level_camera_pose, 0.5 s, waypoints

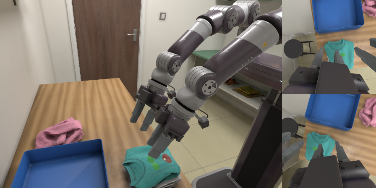R 12 349 466, -38 88 -28, -67 -6 74, 43. L 54 350 357, -46 88 -11, -2 11 99, 38. Base. Camera 1326, 2 45 89, 100 -5 0
R503587367462588472433494574043 L514587339454588489498511599038 B500500500

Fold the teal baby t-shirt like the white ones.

R499585365464589473461511591043 L509585337456589489465494594038
